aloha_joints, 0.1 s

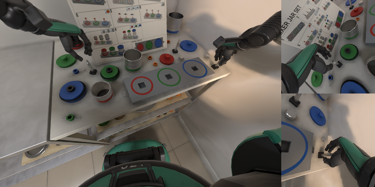R joints 140 94 -126 119 51 -73 40, 493 -463 43, -7 -30 -95, 97 -25 0, 23, tips 15 28 124, 23 66 126, 6 66 125, -10 40 66, -22 39 60. L joints 94 64 -69 118 79 -67 20, 525 159 98, 1 -1 -100, -82 57 -1, 24, tips 15 -28 124, 24 -67 126, 6 -66 125, -10 -40 66, -22 -39 60. Torso joints 152. Base. Camera 182 -11 352, 49 -10 -87, -14 -99 4
[1.634, 1.121, -1.200, 2.067, 1.380, -1.165, 0.353, 0.25, 0.015, -0.028, 0.124, 0.024, -0.067, 0.126, 0.006, -0.066, 0.125, -0.010, -0.040, 0.066, -0.022, -0.039, 0.060, 2.446, 1.633, -2.195, 2.085, 0.890, -1.281, 0.702, 0.24, 0.015, 0.028, 0.124, 0.023, 0.066, 0.126, 0.006, 0.066, 0.125, -0.010, 0.040, 0.066, -0.022, 0.039, 0.060, 0.152, 0.000, 0.000, 0.000]

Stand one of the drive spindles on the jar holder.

[1.634, 1.121, -1.200, 2.067, 1.380, -1.165, 0.352, 0.24, 0.015, -0.028, 0.124, 0.024, -0.067, 0.125, 0.006, -0.066, 0.125, -0.010, -0.040, 0.066, -0.022, -0.039, 0.060, 2.447, 1.634, -2.193, 2.086, 0.893, -1.278, 0.694, 0.18, 0.015, 0.032, 0.125, 0.023, 0.060, 0.126, 0.006, 0.062, 0.126, -0.010, 0.040, 0.066, -0.021, 0.040, 0.060, 0.152, 0.000, 0.000, 0.000]
